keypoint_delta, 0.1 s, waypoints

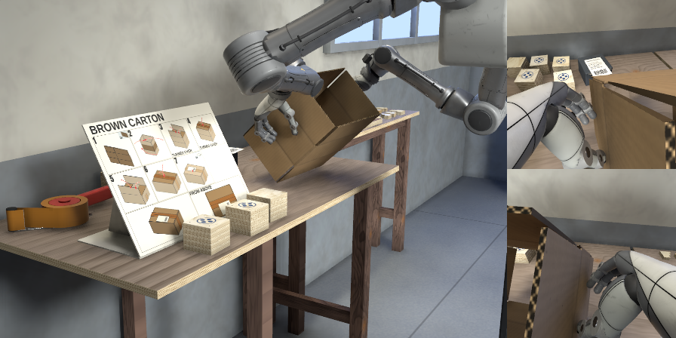R 256 304 1956, -32 87 -38, -71 5 71, 52, tips 13 16 134, 24 85 135, 6 84 135, -11 86 131. L 82 315 1731, 44 83 34, 84 -26 -47, 51, tips 13 -17 134, 25 -85 135, 6 -85 135, -11 -85 131. Base. Camera 485, 0 24 97, 100 0 0

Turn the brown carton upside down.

R476499513534479475543509464t500502500i502498500r500499500 L493500518533470478535504474t500501500i502501500m500500500r500499500 B499500500
